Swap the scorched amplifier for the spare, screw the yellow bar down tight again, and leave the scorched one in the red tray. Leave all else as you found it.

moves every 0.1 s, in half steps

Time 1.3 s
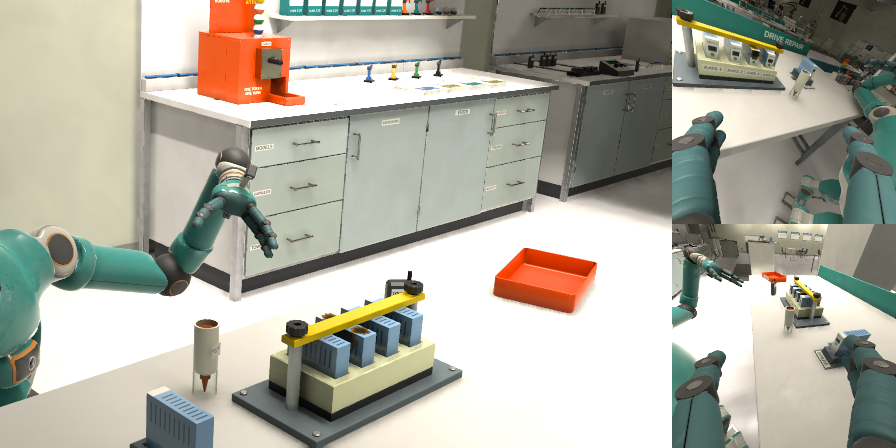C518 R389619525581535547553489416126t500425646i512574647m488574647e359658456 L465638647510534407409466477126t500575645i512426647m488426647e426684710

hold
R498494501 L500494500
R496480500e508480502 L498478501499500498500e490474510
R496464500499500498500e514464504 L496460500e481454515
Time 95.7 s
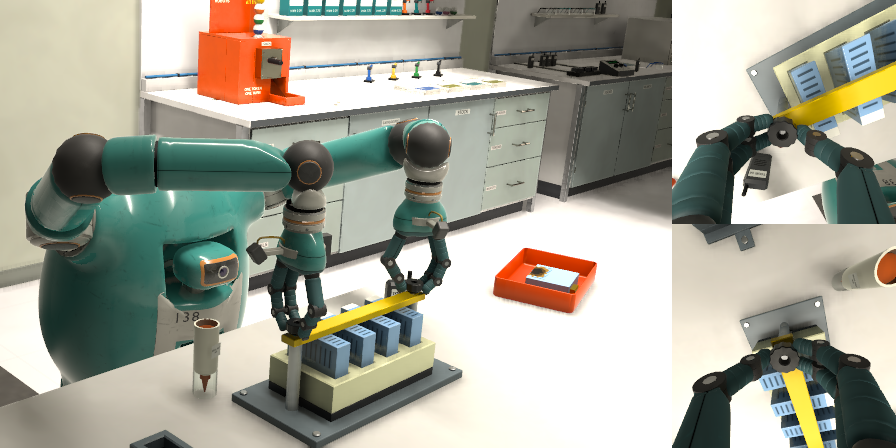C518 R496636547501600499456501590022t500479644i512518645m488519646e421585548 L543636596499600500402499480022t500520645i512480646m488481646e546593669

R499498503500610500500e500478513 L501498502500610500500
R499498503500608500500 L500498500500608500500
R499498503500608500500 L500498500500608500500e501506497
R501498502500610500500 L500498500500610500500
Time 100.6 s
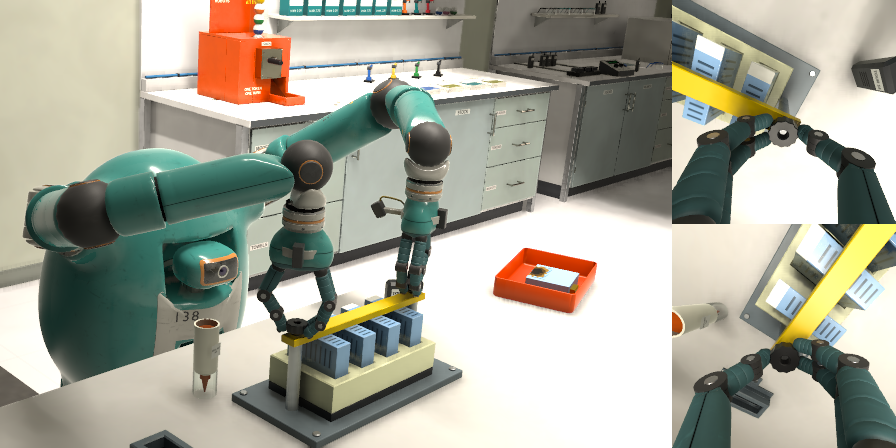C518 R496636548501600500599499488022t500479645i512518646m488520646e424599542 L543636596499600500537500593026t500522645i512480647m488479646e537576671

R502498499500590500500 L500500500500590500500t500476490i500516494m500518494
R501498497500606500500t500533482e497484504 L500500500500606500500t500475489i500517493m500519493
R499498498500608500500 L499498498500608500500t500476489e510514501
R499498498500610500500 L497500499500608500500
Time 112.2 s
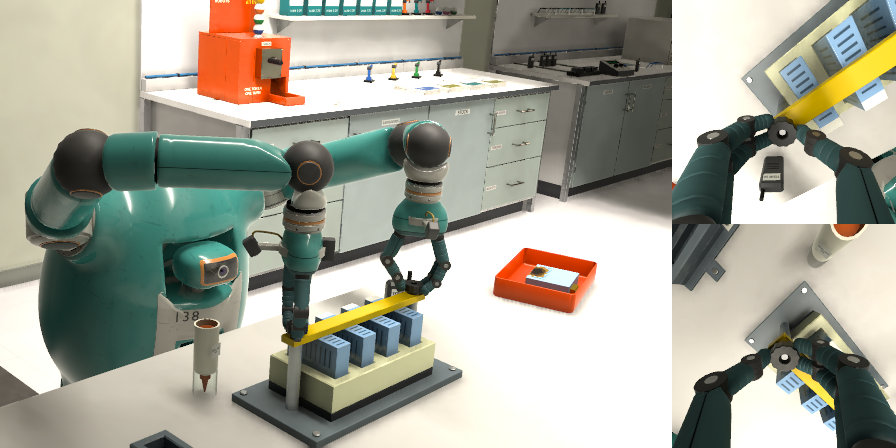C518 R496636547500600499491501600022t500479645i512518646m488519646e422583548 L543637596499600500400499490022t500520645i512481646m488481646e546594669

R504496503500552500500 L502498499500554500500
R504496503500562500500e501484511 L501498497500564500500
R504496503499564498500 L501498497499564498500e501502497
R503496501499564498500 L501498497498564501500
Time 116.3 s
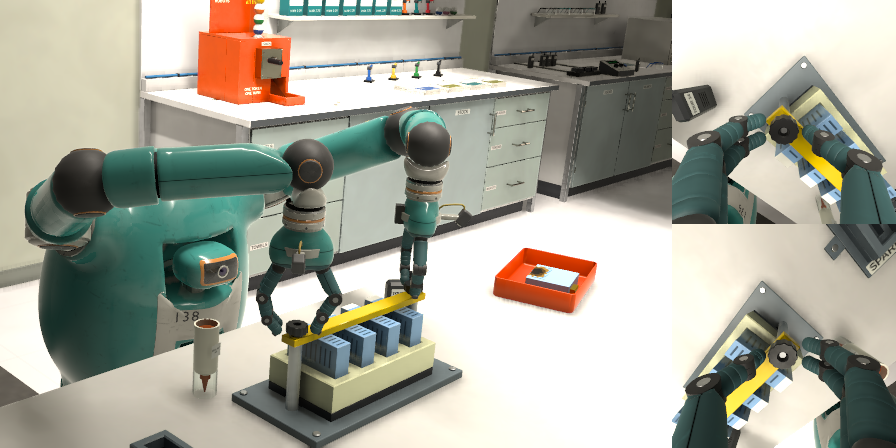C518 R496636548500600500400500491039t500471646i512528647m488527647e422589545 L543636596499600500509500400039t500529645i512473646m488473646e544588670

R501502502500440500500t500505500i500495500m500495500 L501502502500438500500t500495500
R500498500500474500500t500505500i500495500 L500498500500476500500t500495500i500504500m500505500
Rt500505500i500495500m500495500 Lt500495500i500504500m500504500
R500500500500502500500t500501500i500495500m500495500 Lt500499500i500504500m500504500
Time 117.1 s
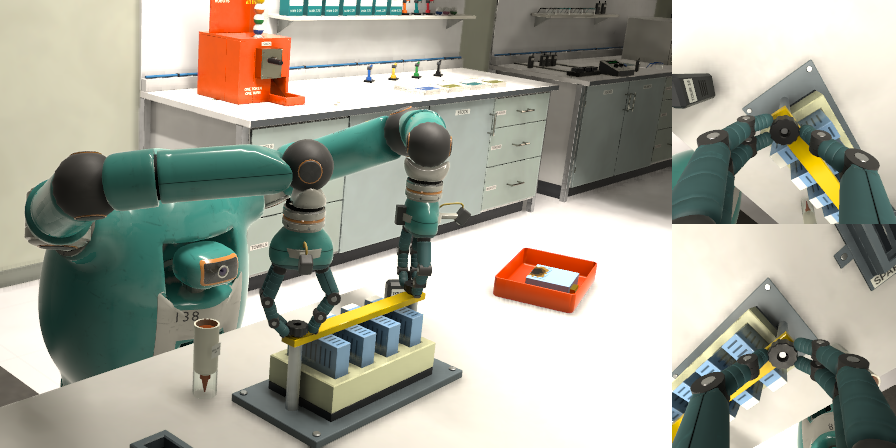C518 R496636548500600500400500491027t500475646i512519647m488518647e422590545 L543636596499600500509500400028t500526645i512480647m488481647e544588670

R501500502500554500500t500528488i500482493m500483493e497486506 L503500501500554500500t500486496i500509497m500508497
R501500502500556500500t500536481i500474488m500475488 L503500501500556500500t500473490i500519493m500518493
R499498503500556500500i500474488 L500500500500556500500t500465482i500526488m500526488
R499498503500552500500i500473488 L500500500500552500500t500467483i500524489m500526488
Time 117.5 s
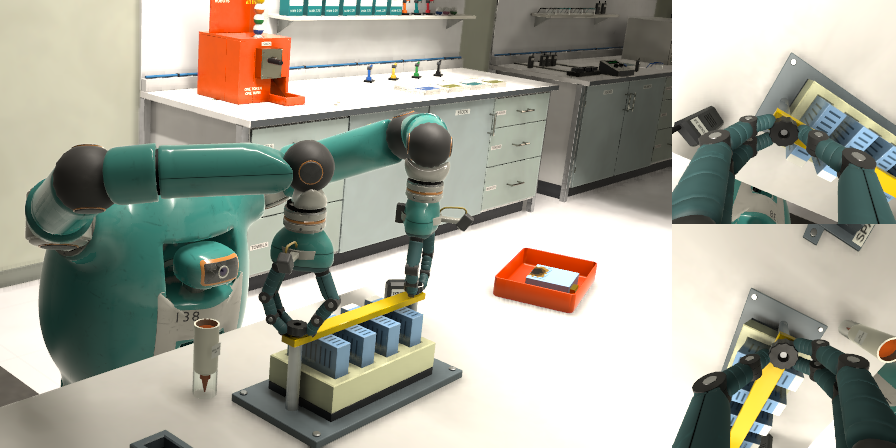C518 R496636548500600500405500531022t500478645i512518646m488516646e422588546 L543636596499600500468500405022t500522644i512483645m488482646e545590670

R499498503500532500500 L500500500500532500500t500467483i500524489m500527488
L501498502
L501498502500502500500e497492504
hold
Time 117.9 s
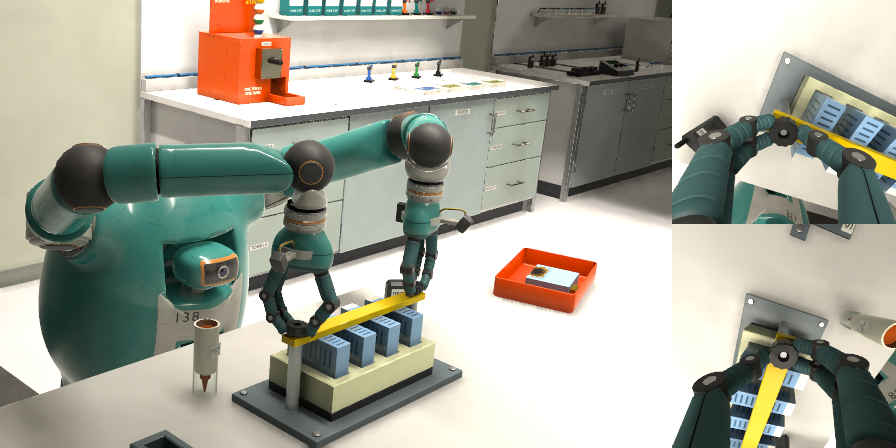C518 R497636548500600500408500540022t500478645i512518646m488517646e422588546 L543636596499600500459500409022t500521644i512483645m488482646e545590670

hold
R498498501500520500500 L501498502500520500500
R498498501500540500500 L500498500500538500500
R499498503500546500500 L500498500498546501500
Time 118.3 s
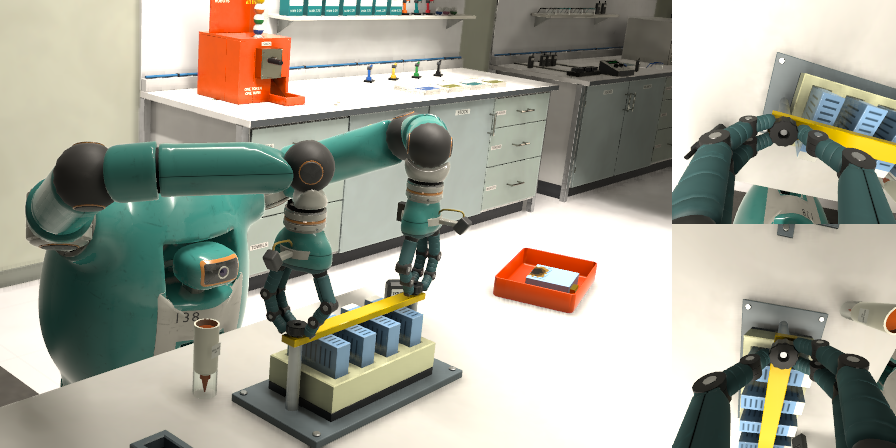C518 R497636548500600500415500553022t500478645i512518646m488516646e422587546 L543636596499600501447500415022t500521644i512483645m488482646e545591669

R499498503500544500500 L500498500498544501500
R499498503500528500500 L500498500499528498500
hold
hold
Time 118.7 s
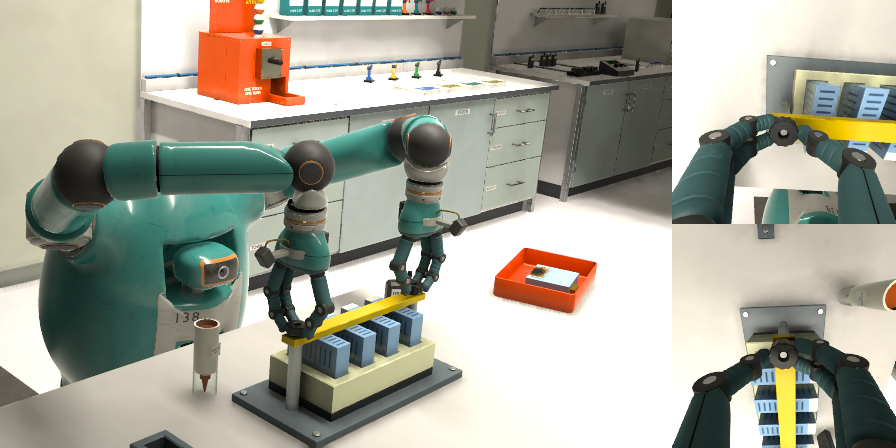C518 R497636548500600500428500569022t500478645i512518646m488516646e422587547 L543636596500600500431500428022t500521644i512483645m488482646e545591669

R499498503500524500500 L500498500498526501500
R498498501500548500500 L500498500498550501500
R498498501500558500500e498484508 L500498500500558500500
R498498501500560500500 L499498498500560500500
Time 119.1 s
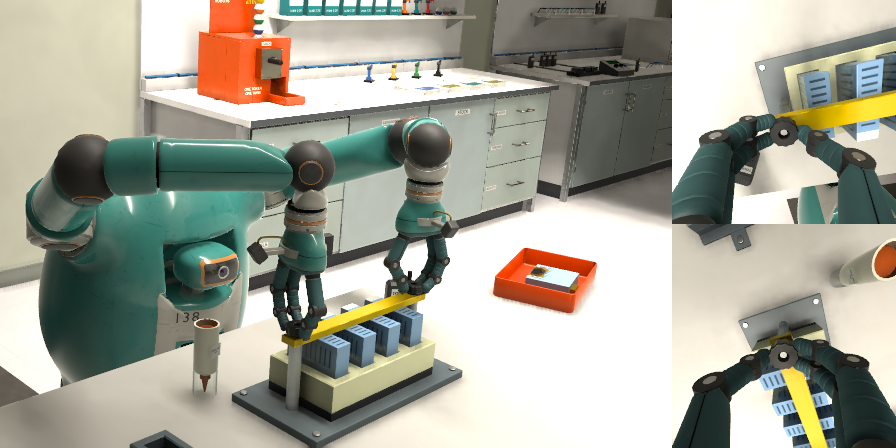C518 R497636548500600500454500589022t500478645i512518646m488517646e422585548 L543636596500600500411500455022t500521644i512483645m488482646e546593669

R498498501500562500500 L499498498500560500500
R498498501500558500500 L499498498500556500500
R498498501500536500500 L499498498500536500500
L500498500498516501500
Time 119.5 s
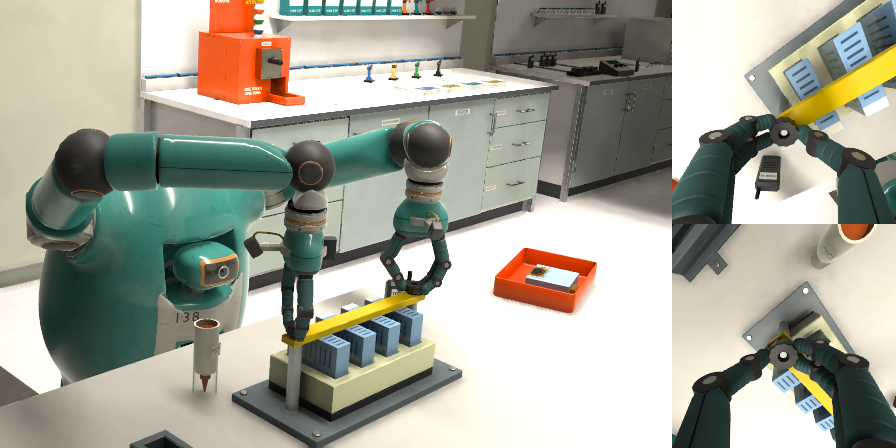C518 R497636548500600500484500599022t500478645i512518646m488517646e422583548 L543636596500600501401500484022t500521644i512483645m488482646e546594669

hold
hold
hold
hold
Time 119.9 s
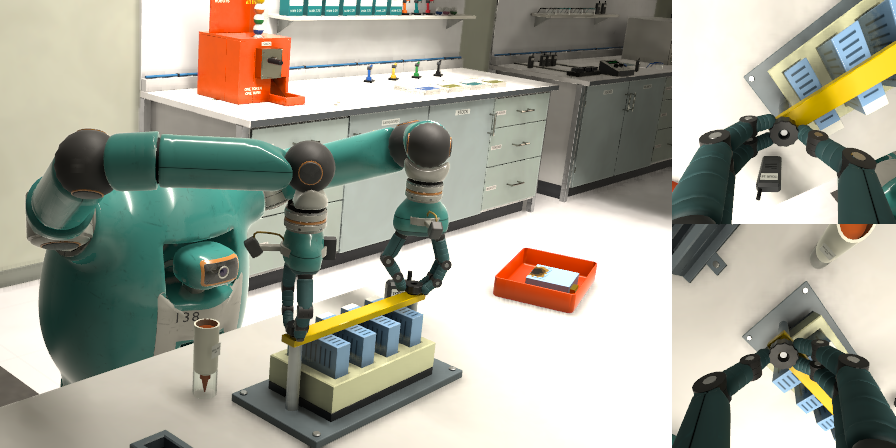C518 R497636548500600500484500599022t500478645i512518646m488517646e422583548 L543636596499600500401499485022t500522644i512483645m488482646e547594669

hold
hold
hold
hold
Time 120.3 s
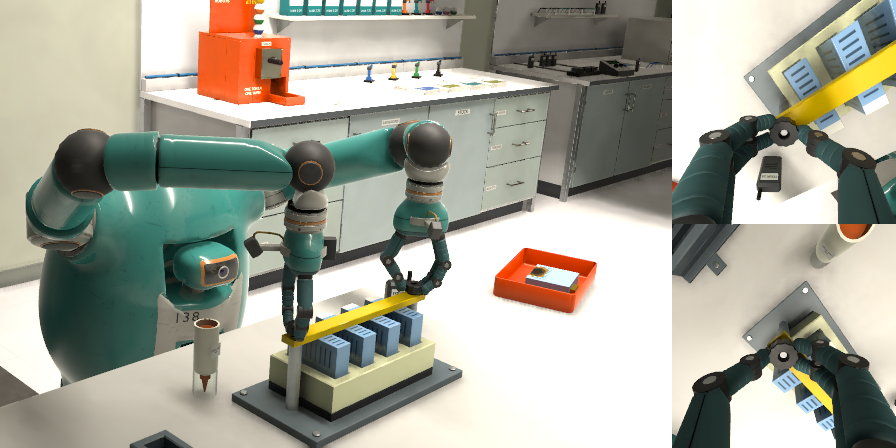C518 R497636548500600500485500599022t500478645i512518646m488517646e422583548 L543636596499600500401499486022t500522644i512483645m488482646e547594669

hold
hold
hold
hold
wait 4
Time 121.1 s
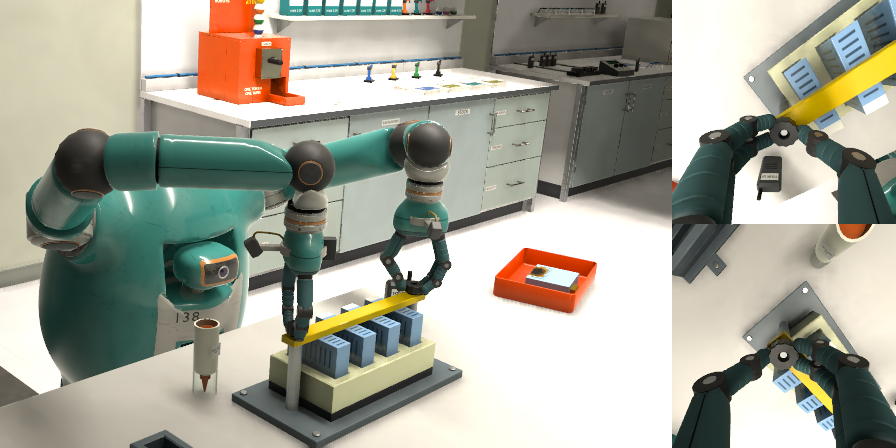C518 R497636548500600500485500599022t500478645i512518646m488517646e422583549 L543636596499600500401499486022t500522644i512483645m488482646e547594669

hold
hold
hold
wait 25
R498498501500516500500 L499498498500520500500
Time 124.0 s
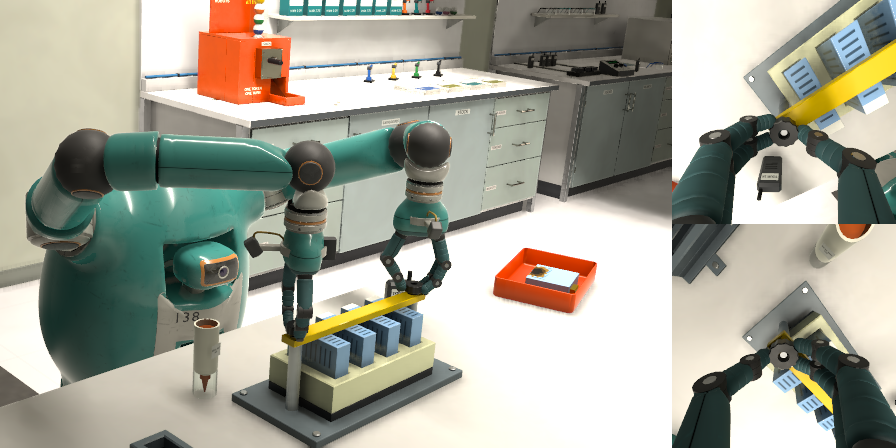C518 R497636548500600500485500599022t500478645i512518646m488517646e422583549 L543636596499600500401499486022t500522644i512483645m488482646e547594669

R498498501498532501500 L499498498500538500500
R498498501498538501500 L499498498500546500500
R498498501500536500500 L497498499500546500500
R498498501500524500500 L498498496498530501500
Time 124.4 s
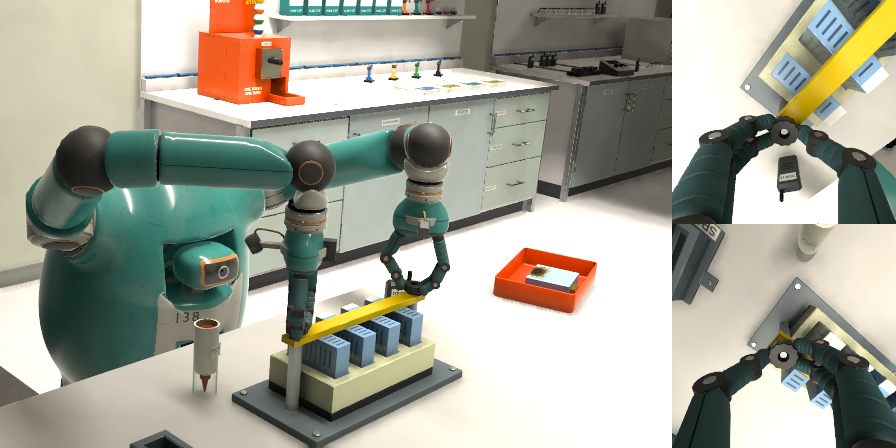C518 R497636548500600500508500600022t500478645i512518646m488517646e422582549 L543636596500600501401500515022t500522644i512482646m488484646e547595668

L498498496498514501500
hold
hold
hold
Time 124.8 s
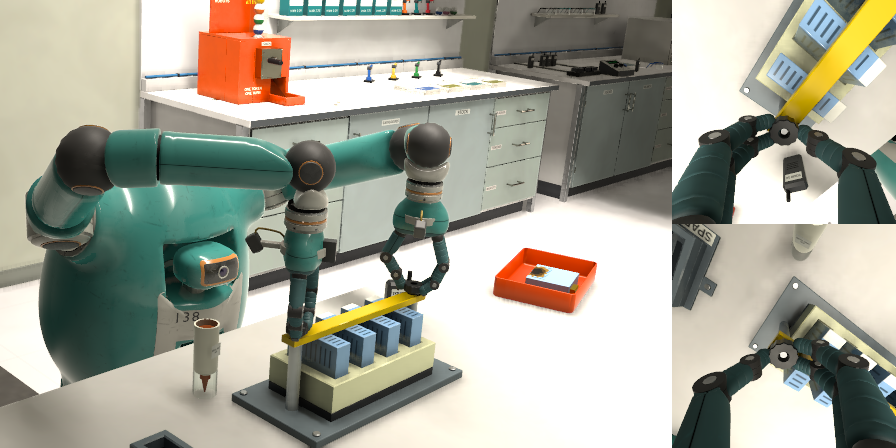C518 R497636548500600500512500599022t500478645i512518646m488517646e422582549 L543636596500600500402499519022t500522644i512482646m488484646e547596669

hold
hold
hold
hold
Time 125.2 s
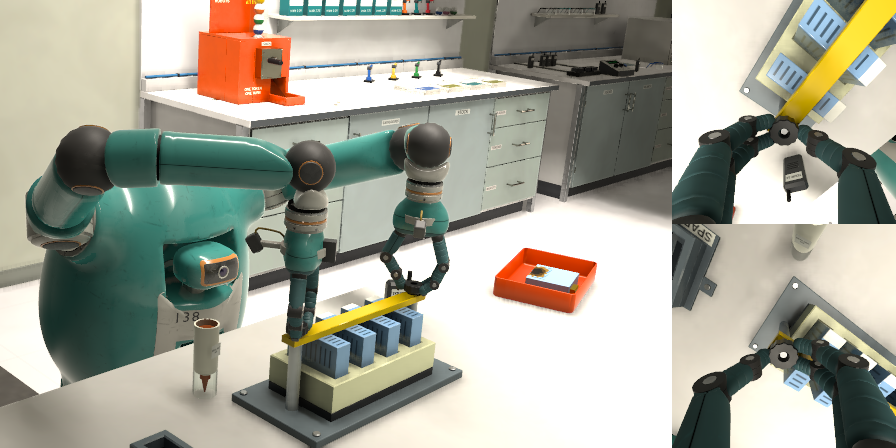C518 R497636548500600500512500599022t500478645i512518646m488517646e422582549 L543636596500600500402499519022t500522644i512482646m488483646e547596669

hold
hold
hold
hold
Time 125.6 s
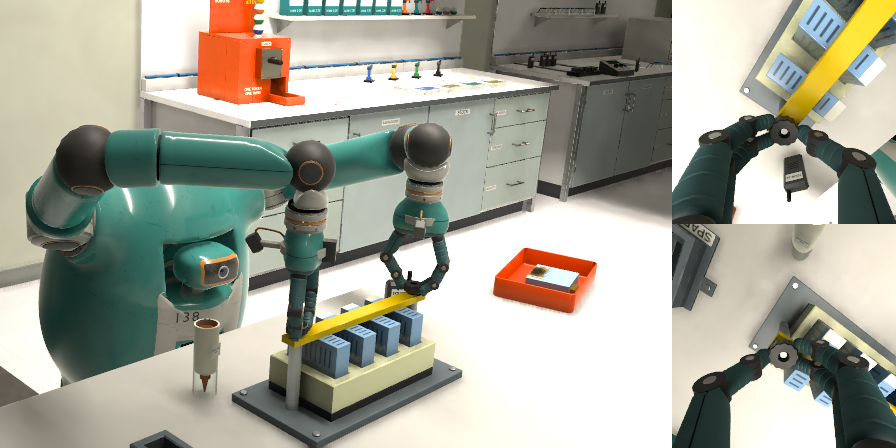C518 R497636548500600500512500599022t500478645i512518646m488517646e422582549 L543636596500600500402499520022t500522644i512482646m488483646e547596669

hold
hold
hold
hold
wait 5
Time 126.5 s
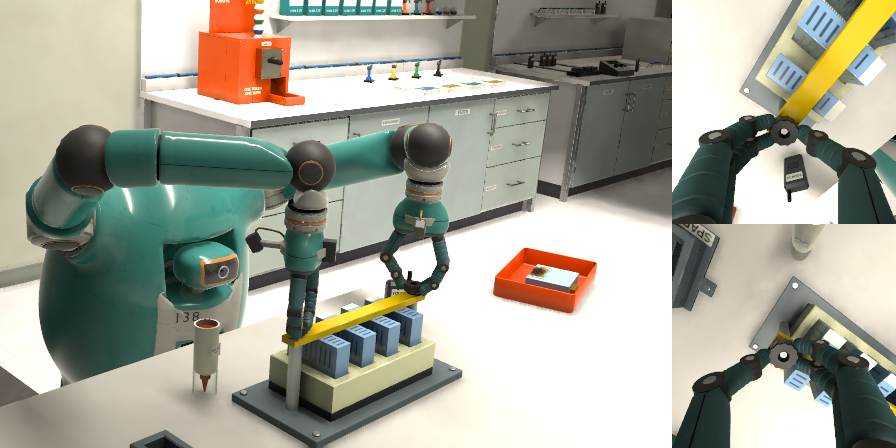C518 R497636548500600500512500599022t500478645i512518646m488517646e422582549 L543636596500600500402500520022t500522644i512483646m488483646e547596669

R496496502500500500500t500521491i500483494m500484494 L497498499500500500500t500480492i500516494m500516494
R496496500500498500500t500504499i500497499m500497499 L497498499500498500500t500496499i500503499m500503499e497492504
R496496500500498500500t500499500i500501500m500501500 L497498499500496500500t500501500i500499500m500499500
R496496500500498500500 L497496499
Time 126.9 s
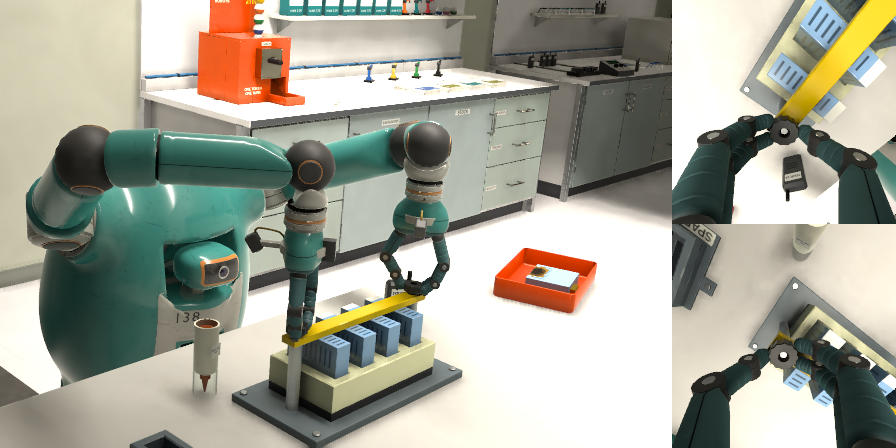C518 R497636548500600500511500599026t500476645i512519646m488519646e422582549 L543636596500600500402500518026t500524645i512481646m488481646e547595669

R496488500500500500500t500499500i500501500m500501500 L497488499t500501500i500499500m500499500
R497478499500502500500t500498500i500502500m500502500 L498478501498504501500t500502500i500498500m500498500
R496466500498500496500t500490500i500512500m500512500 L496466505497502499500t500511500i500488500m500487500
R490460503497494495500t500481500i500520500m500522499 L495462512495494498500t500519500i500479500m500477499
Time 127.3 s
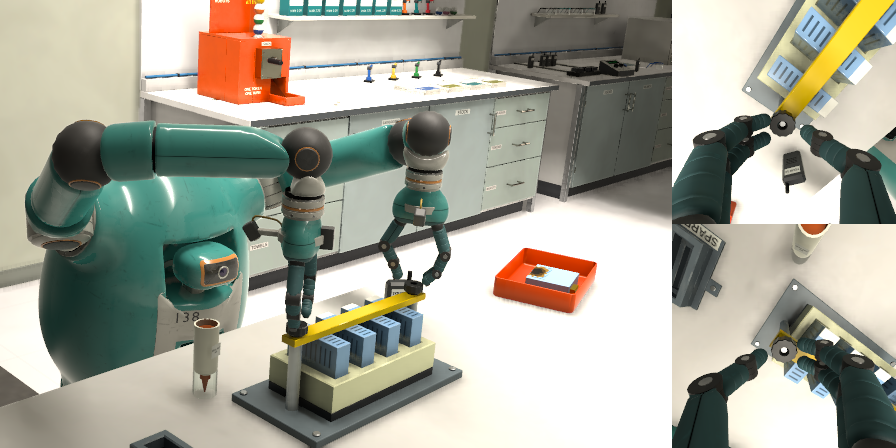C518 R496630548502600499511501599038t500471645i512525647m488525647e421581550 L542631597500600499402500518038t500530645i512475646m488475647e546593669

R476462506494484489500t500480500i500523500m500524500 L493464524488482495500t500521501i500477501m500476500
R465470510491472484500m500516500 L491470534483472493500t500513500i500484500m500484500
R458472514487466480500t500494500 L487472543478466494500t500506500
R453472514484464479500t500498500 L486472546475464495500
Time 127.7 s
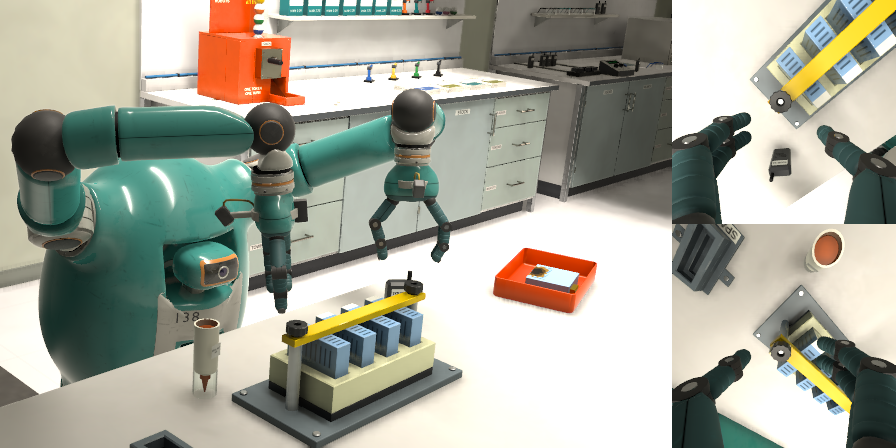C518 R488624550515599493490509599073t500454646i512544647m488544647e408578548 L540624604507599485400506496073t500546645i512456647m488455647e548589681

R452472512482462480500 L486472546475464495500
R454474511483462482500 L486474546474464498500
R456476510482464483500e420500500 L488476545473464501500
R457474512480466484500 L487474543473464501500
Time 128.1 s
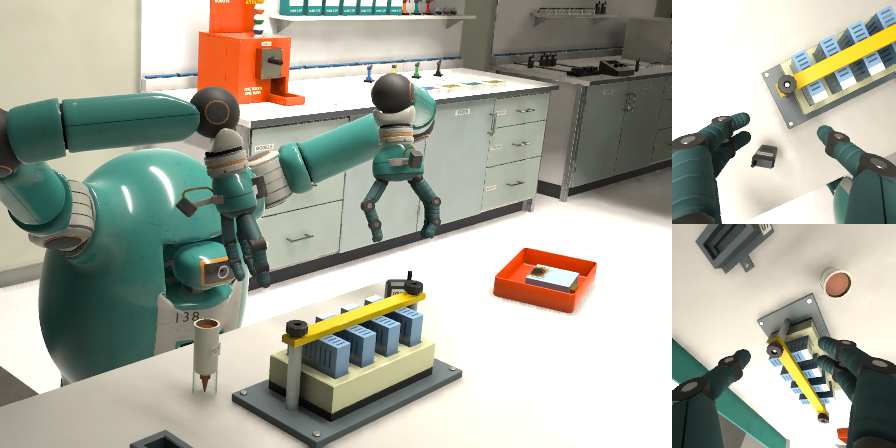C518 R479618552532594485466526590074t500454646i512545646m488545647e390578546 L538618614514594468405504468074t500546645i512455646m488455647e549588699

R455474513478466485500 L487474543474466503500
R458480511479468486500 L488478541475468504500
R468480508483476489500 L490480533480476504500
R478486505486484492500 L494486522486484503500
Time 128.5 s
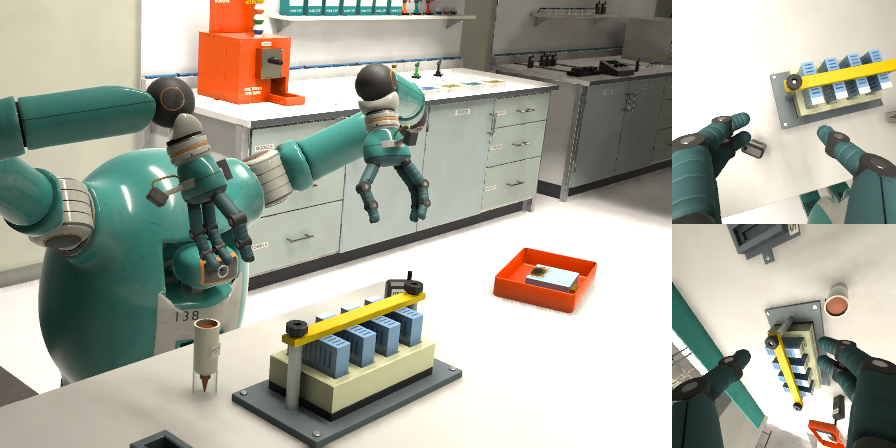C518 R471613554544587479452543577074t500454646i512545646m488545647e376580547 L536614621520588456414495449074t500546645i512455646m488455647e547588713

R488494502 L498494513492490502500
hold
R500500500500498500500
hold
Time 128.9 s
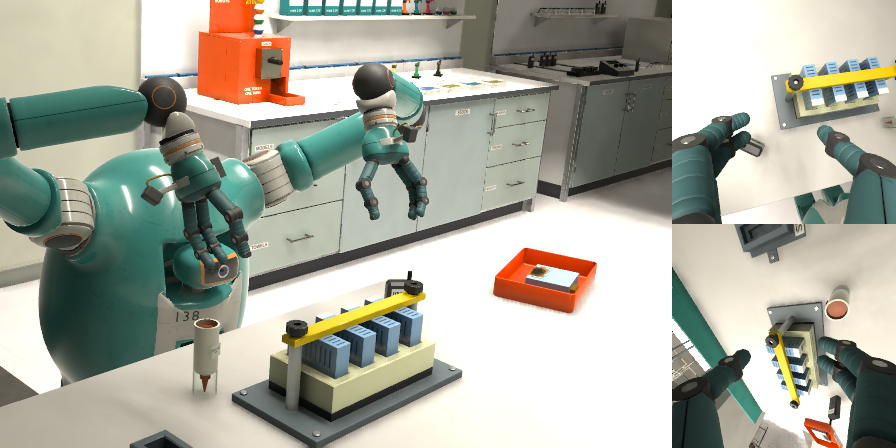C518 R470613554546586479450545574074t500454646i512545646m488545647e373581547 L536613622521587455416493447074t500546645i512455646m488455647e546588716

hold
hold
hold
hold
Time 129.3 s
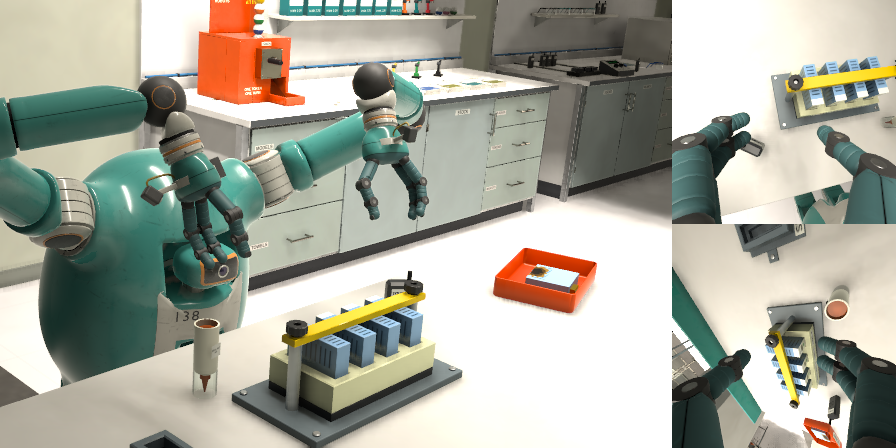C518 R470613554546586479450545574074t500454646i512545646m488545647e373581547 L536613622521587455416493447074t500546645i512455646m488455647e546588715

hold
hold
hold
hold
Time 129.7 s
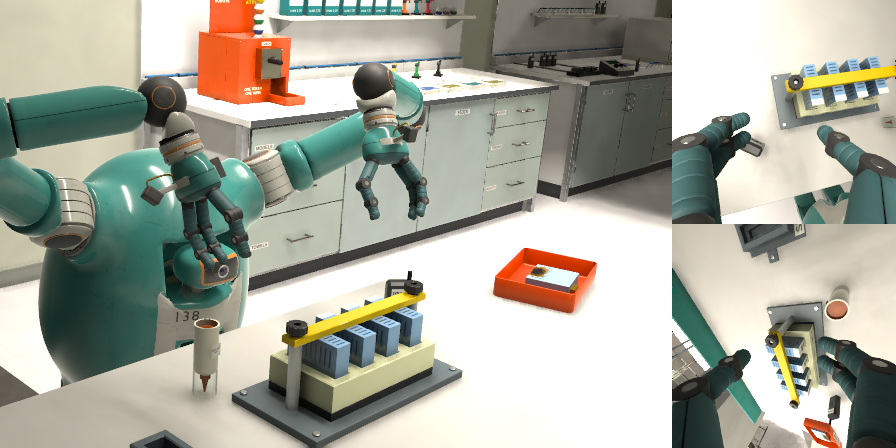C518 R470613554546586479450545574074t500454646i512545646m488545647e373581547 L536613622521587455416493447074t500546645i512455646m488455647e546588715

done
